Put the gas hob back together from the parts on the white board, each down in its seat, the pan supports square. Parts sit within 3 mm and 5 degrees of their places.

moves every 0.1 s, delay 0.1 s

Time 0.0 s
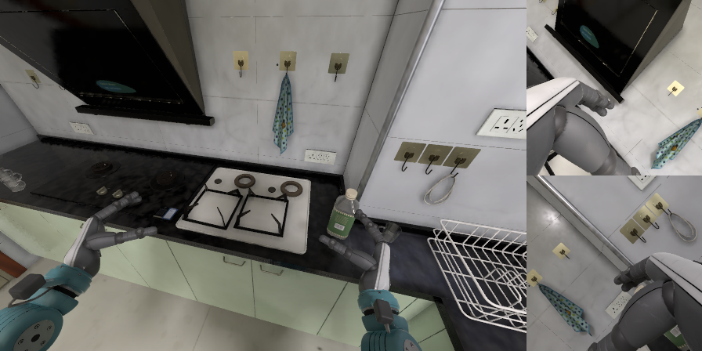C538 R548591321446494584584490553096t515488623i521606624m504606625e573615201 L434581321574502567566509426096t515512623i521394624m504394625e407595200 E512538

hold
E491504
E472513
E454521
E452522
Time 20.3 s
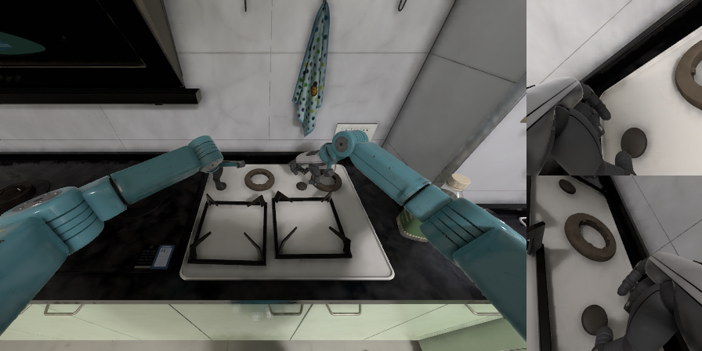C543 R536618372500600500428499570030t516516607i516578608m506544574e585571292 L462618371500600500527500404031t516484607i516422607m506456575e418567293 E500543

R501517500 L500516501
R501520500 L500519501
R500517501 L499517501500500499500
R499515500 L500515500
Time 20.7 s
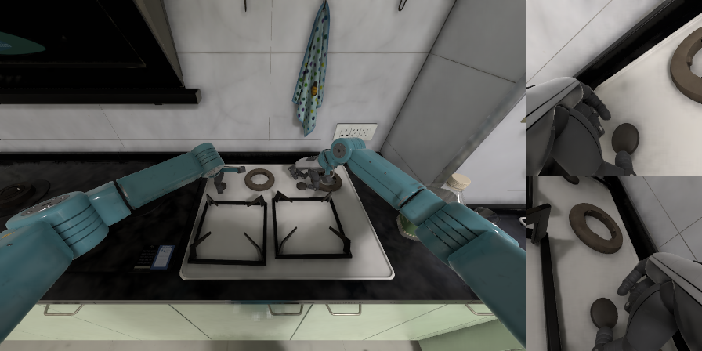C543 R536626372500600499429500570030t516516607i516578608m506544574e583574292 L462625371500600500527500404031t516484607i516422607m506456575e420570292 E500543

R500512500 L500513500
R501507500
hold
L500503500
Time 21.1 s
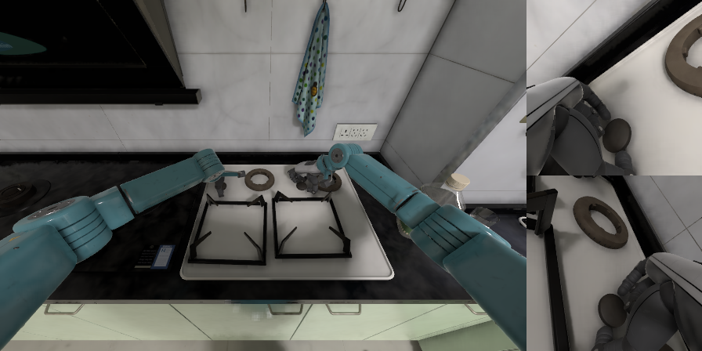C543 R536628373500600500429500570030t516516607i516578608m506544574e582575292 L462628372501600500527500404030t515484607i516422607m506456575e421571292 E500543

hold
Rt500502500i500497500 Lt501498500i500503500
Rt500505499i500495500 Lt501495499i500505500
hold
R500503500t501505500i501495500 Lt501495500i501505500
Ri501495500 Li501505500
hold
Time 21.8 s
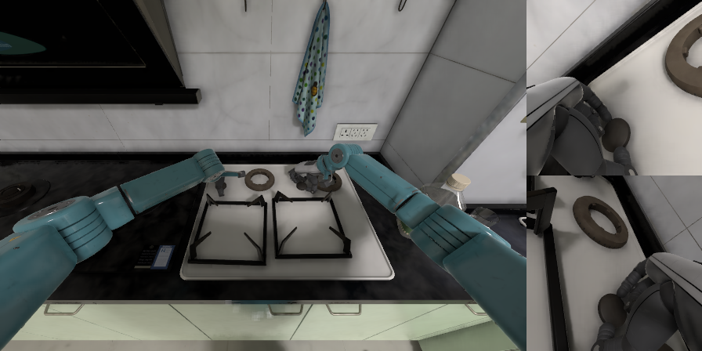C543 R536628373499600500429500570023t516520606i516574607m506544574e582575292 L462628372501600501527500404024t516480606i516426607m506456575e421571292 E500543

Rt500498500i500500501 Lt500502500i500500501
Rt500499500i500499500m500500499 Lt500500499i500501500m500500498
Rt500502499i500497499m500500497 Lt500498499i500503499m500500497
Lm500500497
Rt500505499i500496499m500500497 Lt500496500i500504500m500500497
Rm500500497 Lm500500497
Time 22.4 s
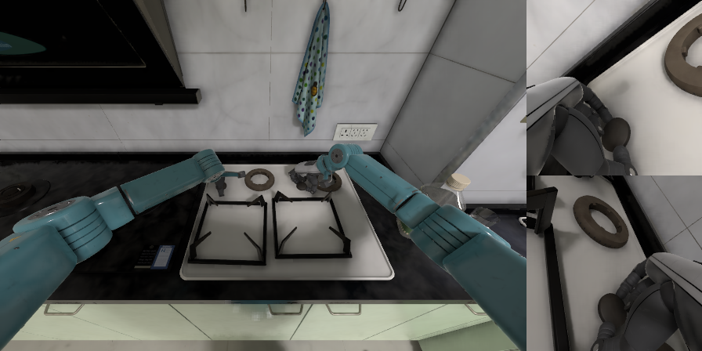C543 R536629372499600500429500570021t516521606i517571607m506544572e582575292 L462628371501600501527500404021t516478606i517429607m506456572e421571292 E500543

R500500499m500500497 L499500500t501496500m500500497
R500490500500500499500m500500497 L499491500499500501500i501505499m500500497
R500477500 L499479499m500500497
R502464499i501495499m500500497 L499466499t500496499m500500497e492483504
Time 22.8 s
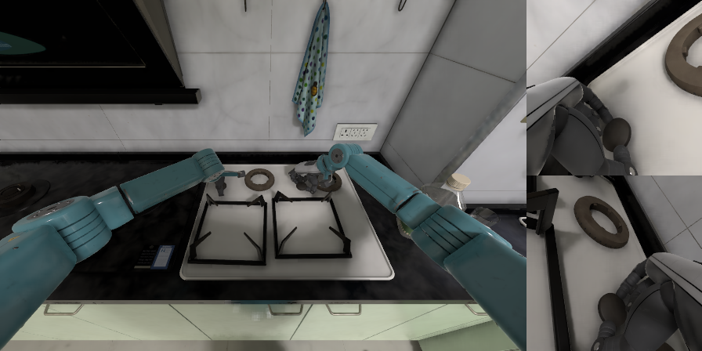C543 R536626372500600500429500570020t516522606i517571607m506544568e584573292 L462626371500600500527500404020t517478607i517430608m506456568e420569292 E500543

R506461494500502500500 L496461496500498500500t500497499i500503499m500500497e489481503
R516467485500507500500 L487467486500493500500m500500499e482487498
R527478475499511500500m500500497 L479476476499489500500e475494492
R531488471499513500500e543500476 L475486471499487500500t500496499i501504499e474498489
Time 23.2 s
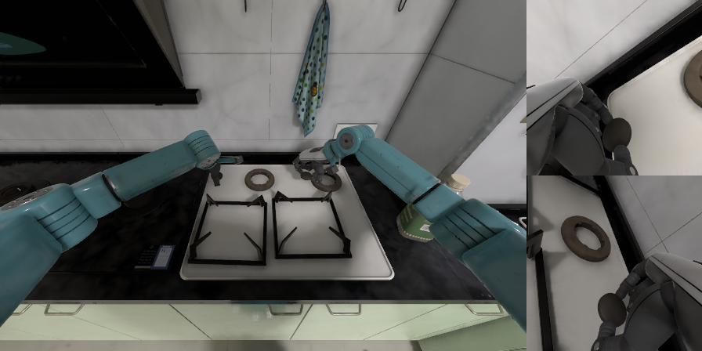C543 R541612368501600500434500575020t516522606i517571607m506544566e596571288 L458612367500600500533500406020t517478607i517430608m506456565e412564291 E500543

R530493472500513500500 L476493472500487500500i501505499m500499499e476500488
R524497477500510500500m500501499 L479498477500489500500m500499498
R517498484499507500500 L485499483499492500500
R509499492499504500500 L492500491
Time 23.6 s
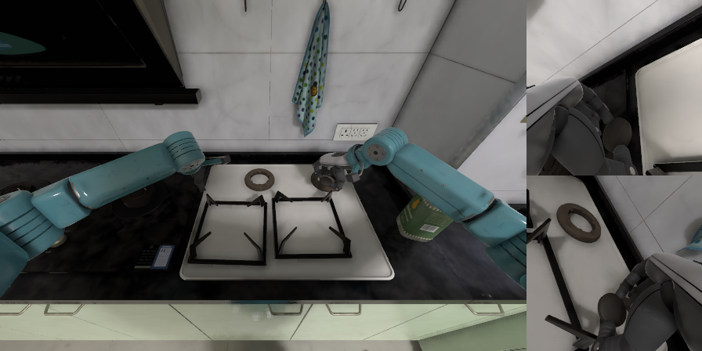C543 R553609357501600500447500585020t516522606i517571607m506544563e609571279 L449608356500600500549500413021t517478607i517430608m506455564e404564287 E500543

hold
hold
L500500500
R500500500
B500503500
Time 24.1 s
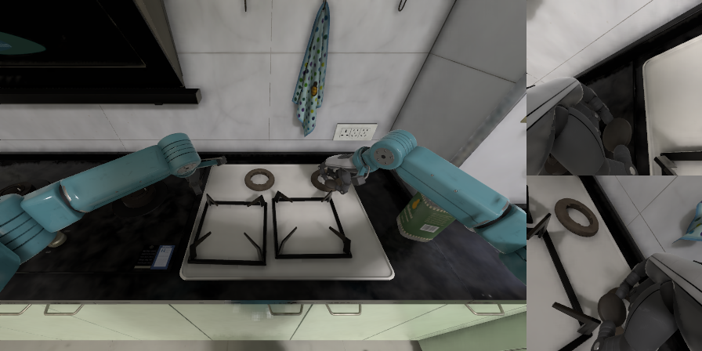C543 R554608356501600500449501586020t516522606i517571607m506545563e609571278 L448608355500600499550499414021t517478607i517430608m506455564e403564287 E500543

B500510500
B500517500
B500524500
B501531500
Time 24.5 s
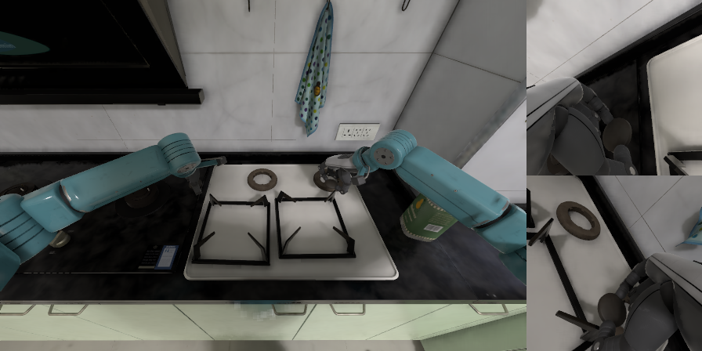C543 R554608356501600499449501586020t516522606i517571607m506545563e608571278 L448608355500600499550499414021t517478607i517430608m506455563e402564287 E500543

B501537500
B501543500
B501548500
B501553499
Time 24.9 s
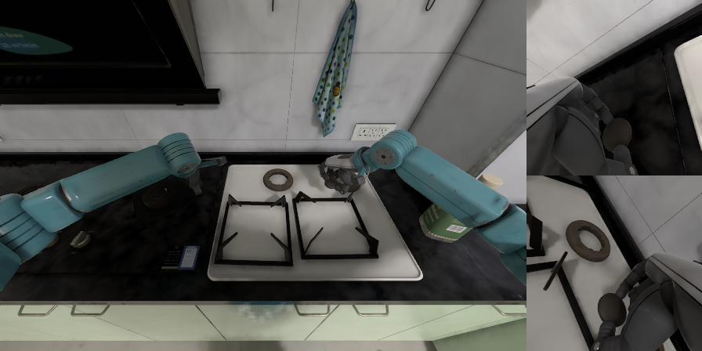C543 R554609356501600499449501586020t516522606i517571607m506545563e606571278 L448608355500600499550499414021t517478607i517430608m506455563e400564287 E500543

B501557499
B502561500
B502564500
B501566500
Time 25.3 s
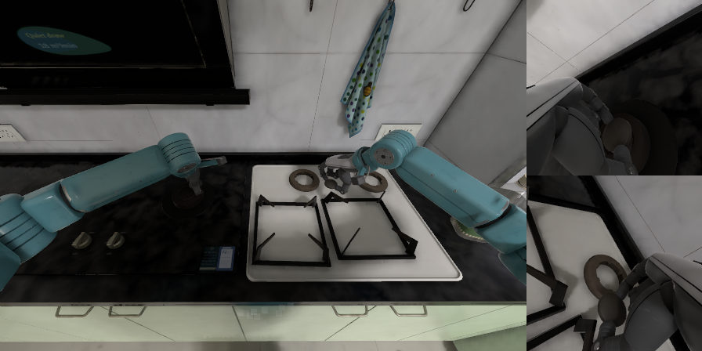C543 R554608356501600500449501586020t516522606i517571607m506545563e609571278 L448608355500600499550499414021t517478607i517430608m506455563e403564287 E500543

B501568500
B502569500
B502570499
B502570499
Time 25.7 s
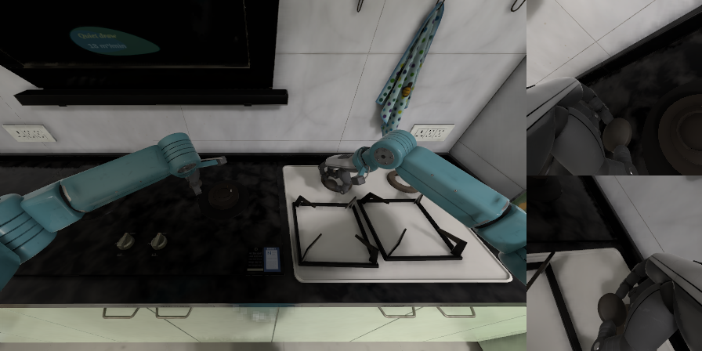C543 R554608356501600500449501586020t516522606i517571607m506545563e605571278 L448608355500600499550499414021t517478607i517430608m506455563e399564287 E500543

B501568500
B501566500
B501564500
B502562500
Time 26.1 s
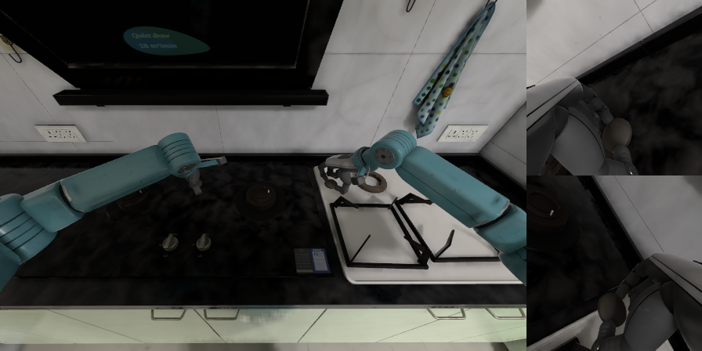C543 R554608356501600500449501586020t516522606i517571607m506545563e606571278 L448608355500600499550499414021t517478607i517430608m506455563e400564287 E500543

B502558500
B501553499
B501548499
B501543500
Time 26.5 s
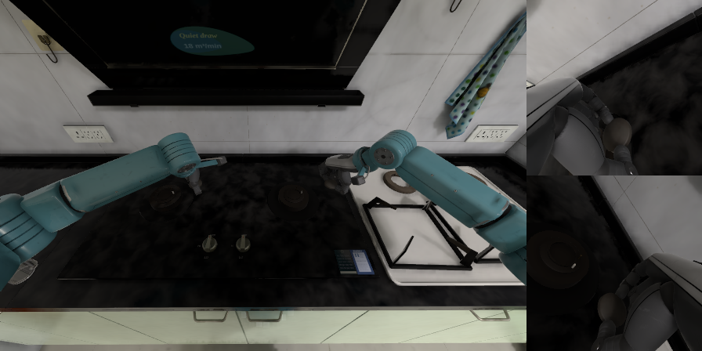C543 R554608356501600499449501586020t516522606i517571607m506545563e610570278 L448609355500600499550499414021t517478607i517430608m506455563e404564286 E500543

B501537500
B500531500
B500524500
B501517500
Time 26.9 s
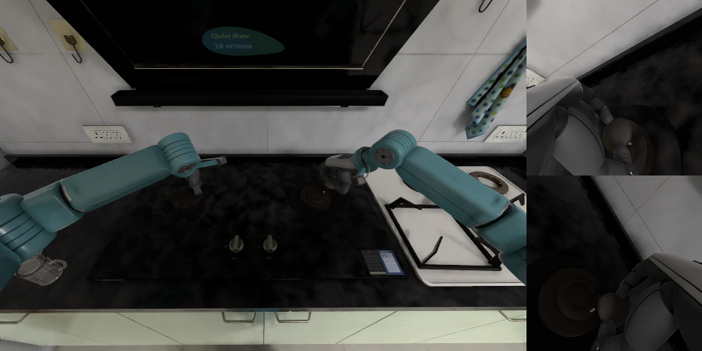C543 R554608356501600499449501586020t516522606i517571607m506545563e608570278 L448609355500600499550499414021t517478607i517430608m506455563e402564287 E500543

B501511500
hold
hold
hold
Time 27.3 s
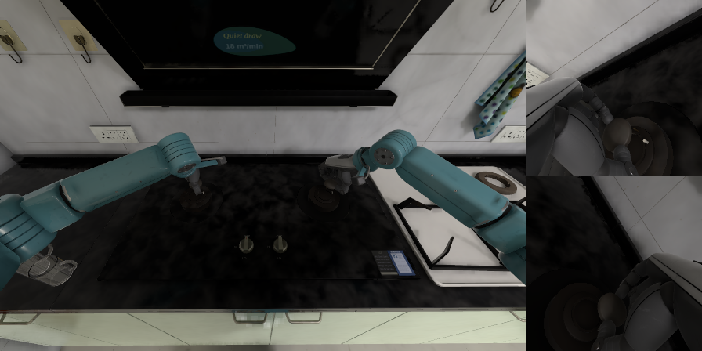C543 R554608356501600499449501586020t516522606i517571607m506545563e610570278 L448609355500600499550499414021t517478607i517430608m506455563e404564287 E500543

hold
hold
hold
hold
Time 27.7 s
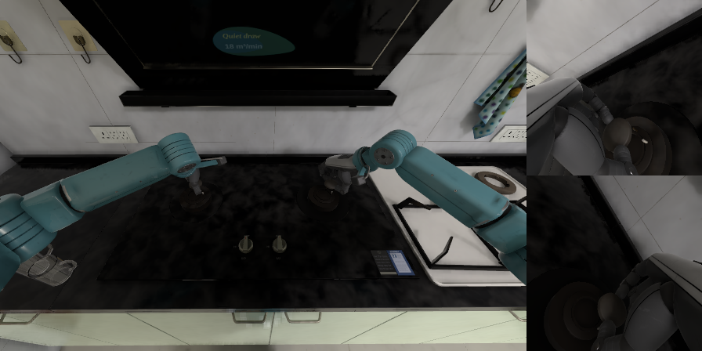C543 R554608356501600499449501586020t516522606i517571607m506545563e609571278 L448609355500600499550499414021t517478607i517430608m506455563e403564287 E500543

R497510500 L496510499
R493520500t501503500 L491519498
R493523500 L491522498
R495520500 L494520498
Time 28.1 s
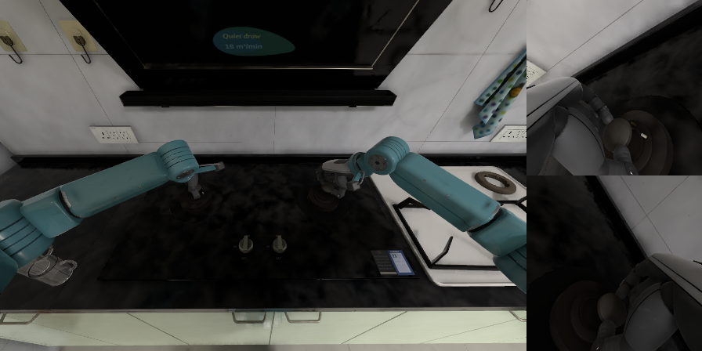C543 R552614356501600499449501586020t517522607i517571607m506545563e608572278 L445614354500600499550499414021t517478607i517430608m506455563e402566285 E500543

R498516500 L497516499
R499512499 L498511500
R500506500 L500505500
hold
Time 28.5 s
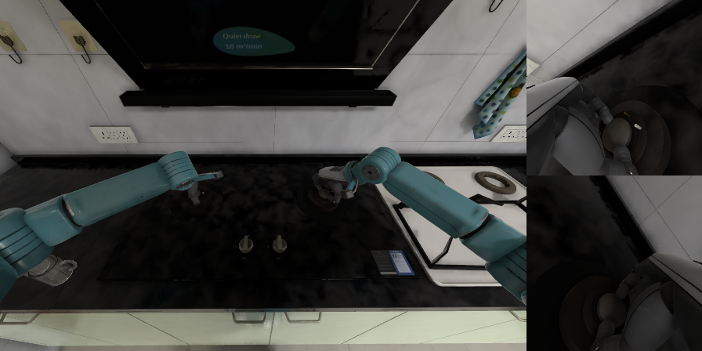C543 R552620356501600500449501586020t517522607i517570607m506545563e607575278 L444619354500600500550500414021t517478607i517430608m506455563e402569284 E500543

hold
Rt500502499i500497499 L500503500t499497499i500504499m500500499
Rt500501500i500499500 Lt500499500i500501500m500500499
Rt500499500i500501500 Lt500501500i500499500m500500501
Rt500498500i500501500 Lt500502500m500500501
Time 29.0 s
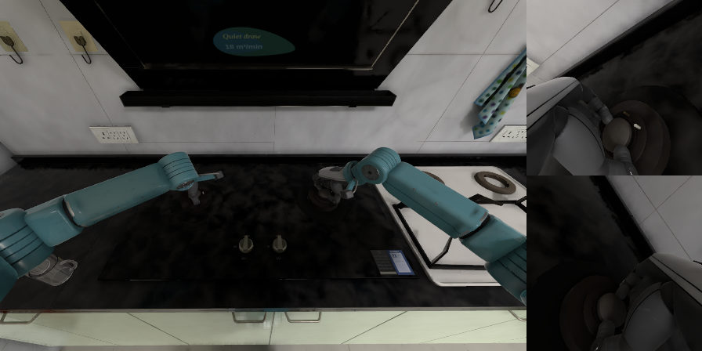C543 R551620356501600500449500586021t517522607i517571607m506545563e606575278 L444620354500600500550500414021t517478607i517430607m506455563e402569284 E500543

Rt500497500i500502500 Lt500503500i500498500
Rt500497500i500503500 Lt500503500i500497500
Rt498495501i499505501 Lt498505501i499493501m500500501
Ri499506501 Lt498505501i499493501m500501505
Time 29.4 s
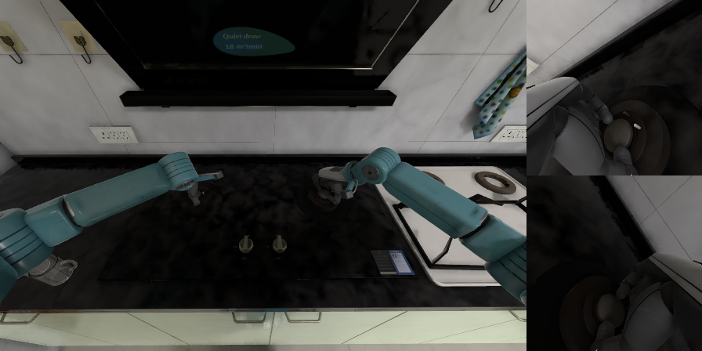C543 R551620356501600500449500586023t517520606i517572606m506545563e606575278 L444620354500600500550500414023t517480606i517429607m506455564e402569283 E500543

Rt498495501i499505501 Lt498505501i499493501m500502507
Rt500495501i500501500 Li500499500m500501507
Lt500504500i500501500m500500506
Rt501498500m500500501 Lt501504500
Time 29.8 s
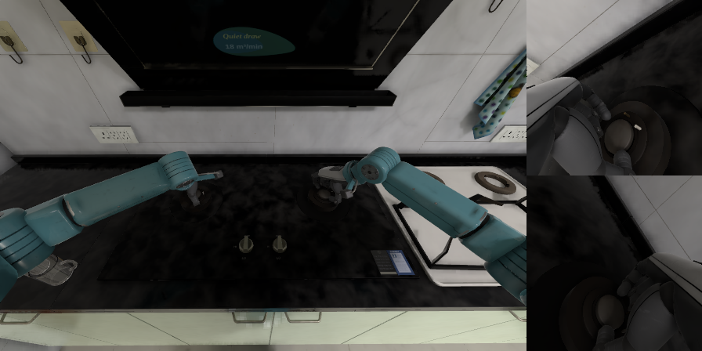C543 R551620356501600499449501586031t515515607i516577607m506545563e606576278 L444619354500600500550499414029t515483607i516422608m506457571e402569284 E500543

Rt501500500m500499503
hold
Rt501501500 Lt501499499
R500499500t501501499 L500499500
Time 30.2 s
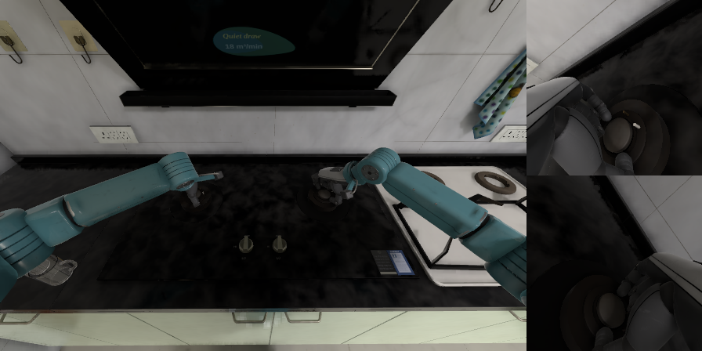C543 R552620356501600499449501586030t516515607i516577607m506544565e606575277 L444620354500600499550499414031t515486607i516423608m506456574e402569283 E500543

R500489500 L500489500t501498499
R500478500501500500500t500501499m500500501 L500478500501500500500
R500472498505500501500m500500505 L500473498505500499500
R500474495510500502500t499500500m500500506 L500474495510500498500e487492494
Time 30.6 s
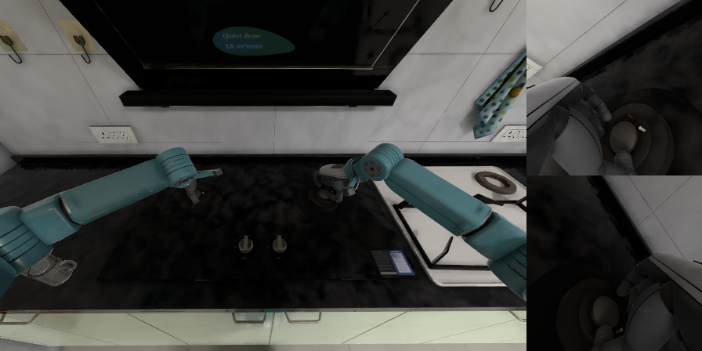C543 R552614356501600501449500586028t517517607i516577607m506544566e608573277 L444614354500600501550500414029t516483607i516423608m506456574e400567283 E500543

R501480493514500503500m500500506 L500480494514500498500e484496489
R501486493516500503500m500500504 L500487493516500497500e484501486
R500489493517500503500 L500491492517500497500
R500490492518500503500 L499492492518500497500
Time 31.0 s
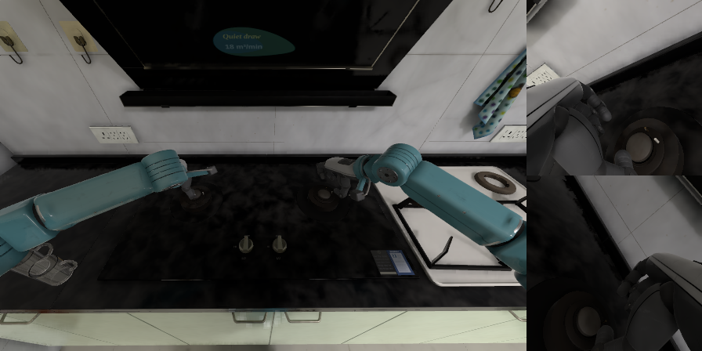C543 R552606354497598522450479584028t516516607i516577607m506543573e615574269 L444606352504598522551517415029t516483607i516423608m506456574e393567278 E500543

R500489492518500503500m500500501 L499492492518500497500
R500490492517500503500 L499491492517500497500
R501490493517500503500 L500491493517500497500
R501490493517500503500 L500492493517500497500
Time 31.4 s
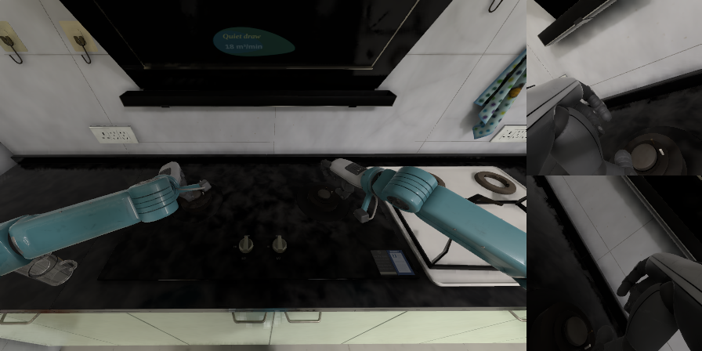C543 R552601351492588547451456575028t516516607i516577607m506543574e619578259 L444602349508588547552536423029t516483607i516423608m506456574e389570271 E500543

R500491493517500503500 L500492493517500497500
R500491493517500503500 L500492493517500497500e494505489
R500492494516500503500 L500493494516500497500e495504491
R500493495514500503500 L500494495514500497500
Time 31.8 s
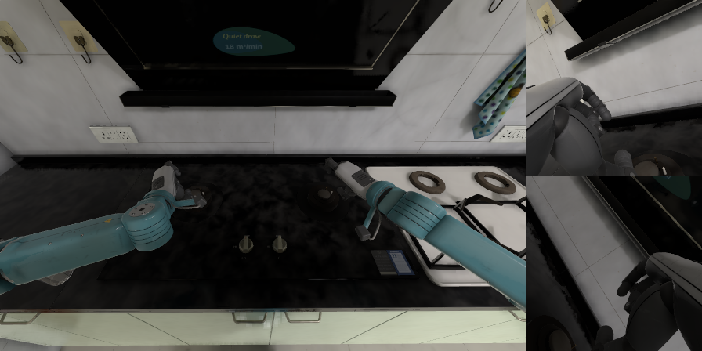C543 R552596349488573567454436562028t516516607i516577607m506543574e619585249 L444598347511573567554552434029t516483607i516423608m506456574e386572266 E500543

R500495496511500502500 L500495496511500498500
R501496497508500501500 L499497497508500499500
hold
L500500500
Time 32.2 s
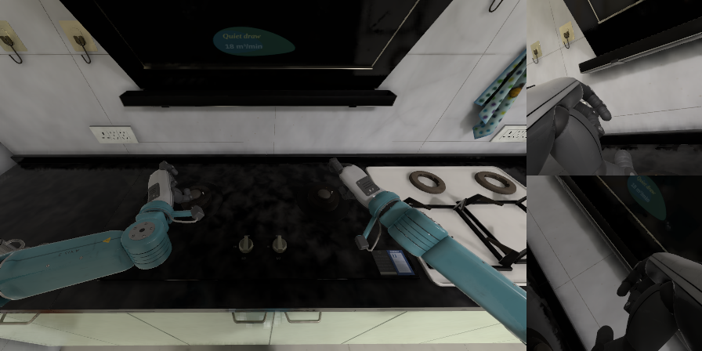C543 R552593348486563577456427552028t516516607i516577607m506543574e616590244 L444595346513562577555560442029t516483607i516423608m506456574e386574264 E500543

hold
L500500500
hold
R500500500501500500500 Lt501502504i500497506m500500505
Lt503509512i501488514m499495523
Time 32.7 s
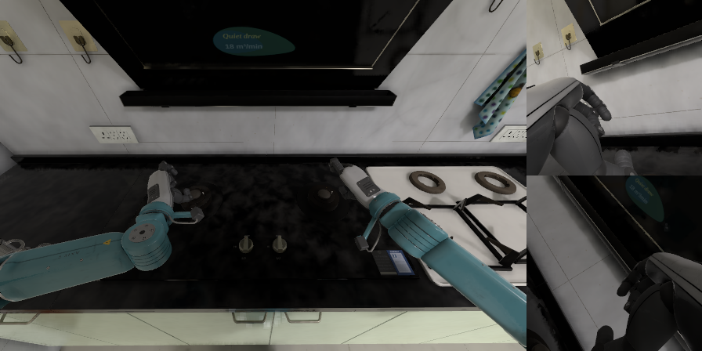C543 R552593348486562577456426551028t516516607i516577607m506543574e616591243 L444595346513562577555560442029t516484607i516422609m506456575e386574264 E500543

Lt500518517i502478516m499472544
Lt498525513i504476510m500448545
Lt499519505i505487504m501447528
Lt499512500i506496501m502464509
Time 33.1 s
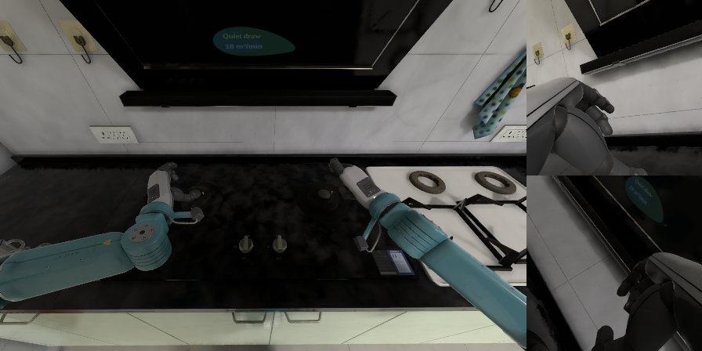C543 R552593348486562577456426551028t516516607i516577607m506543574e616591243 L444595346513562577555560442088t516507624i520396624m505413625e386574264 E500543

Lt499505499i504499500m501481500
hold
Li501497499
Lm500498500
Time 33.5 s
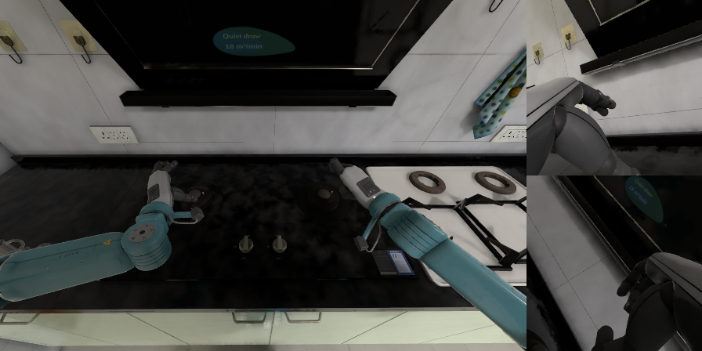C543 R552593348486562577456426551028t516516607i516577607m506543574e616591243 L444595346513562577555560442096t515512623i524394624m506394625e386574264 E500543

Rt500500501i500501502
Rt501497507i500506510m500501510
Rt503488515i502517517m499511532
Rt499478515i506524514m499540547
Rt497476509i505519507m500553540
Rt498483503i505509502m501551521
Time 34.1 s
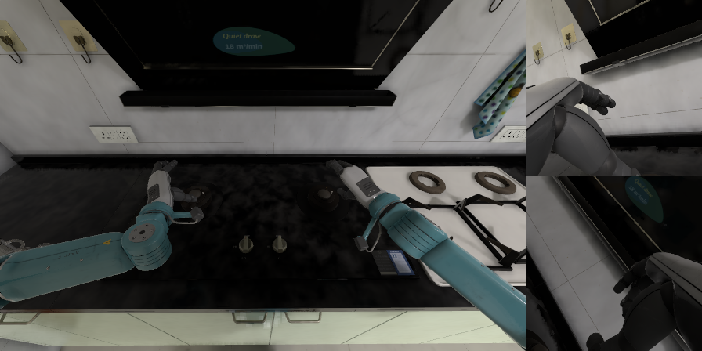C543 R552593348486562577456426551053t518506621i518594624m505553605e616591243 L444595346513562577555560442096t515512623i524394624m506393625e386574264 E500543

Ri503504500m501531504
Rt500497500i502503500m501515500
hold
hold
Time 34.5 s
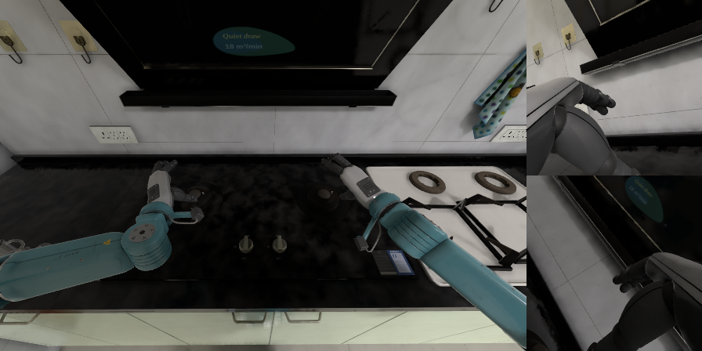C543 R552593348486562577456426551096t516489623i523605624m506605626e616591243 L444595346513562577555560442096t515512623i524394624m506393625e386574264 E500543

Rt500499500 B500498500
B501494498
B503487496
B504479493
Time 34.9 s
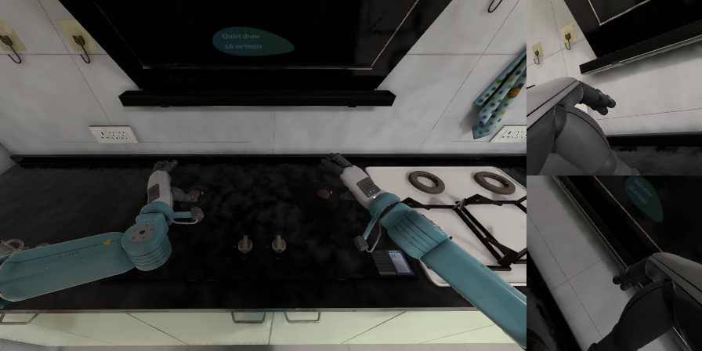C543 R552593348486562577456426551096t515488623i523605625m506606626e617591243 L444595346513562577555560442096t515512623i524394624m506393625e387574264 E500543

B505471491
B506464490
B507459488
B508453486
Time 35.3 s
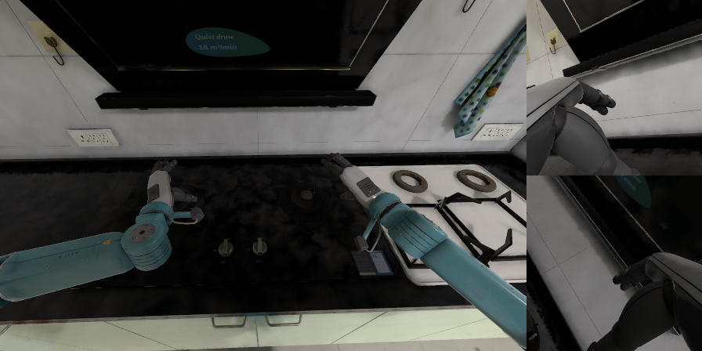C543 R552593348486562577456426551096t515488623i523605625m506606626e616591243 L444595346513562577555560442096t515512623i524394624m506393625e386574264 E500543

B509448484
B510444483
B510440481
B510436480
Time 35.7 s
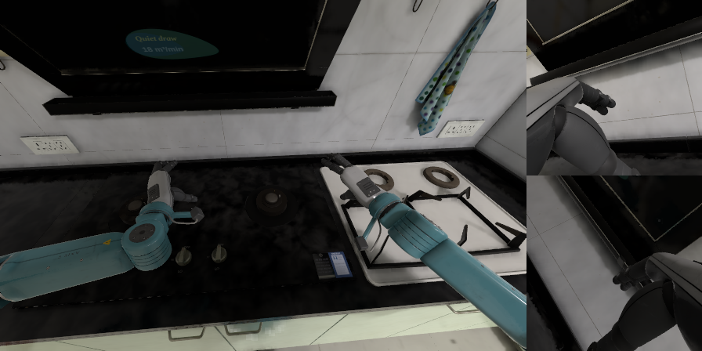C543 R552593348486562577456426551096t515488623i523605625m506606626e620591243 L444595346513562577555560442096t515512623i524394624m506393625e390574265 E500543

B511434480
B511433480
B511432479
B511432479
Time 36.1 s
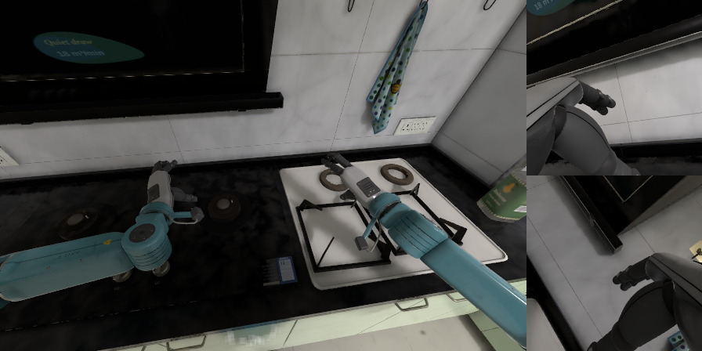C543 R552593348486562577456426551096t515488623i523605625m506606626e620591243 L444595346513562577555560442096t515512623i524394624m506393625e390574265 E500543

B512433480
B511434480
B510437481
B510441482
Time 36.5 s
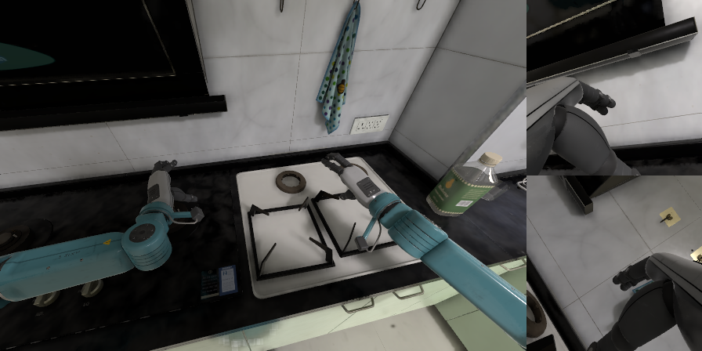C543 R552593348486562577456426551096t515488623i523605625m506606626e619591243 L444595346513562577555560442096t515512623i524394624m506394625e390574265 E500543

B510445483
B509449484
B508454486
B507460488
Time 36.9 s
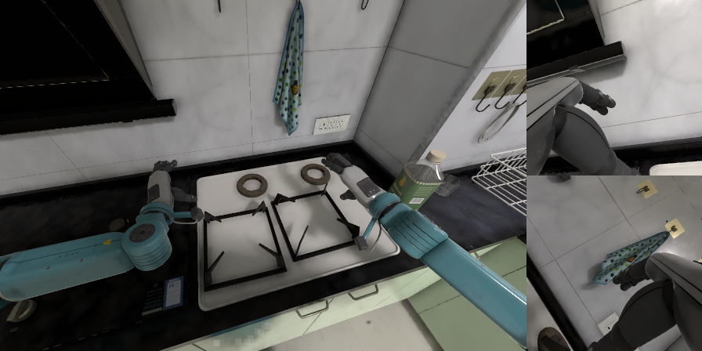C543 R552593348486562577456426551096t515488623i523605625m506606626e618591243 L444595346513562577555560442096t515512623i524394624m506394625e388574265 E500543

B506467490
B504474492
B503481494
B502488496
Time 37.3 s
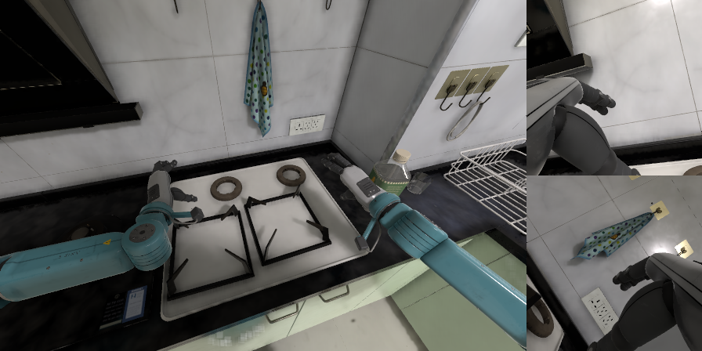C543 R552593348486562577456426551096t515488623i523605625m506606626e616591243 L444595346513562577555560442096t515512623i524394624m506394625e386574264 E500543

B501495499
hold
hold
hold
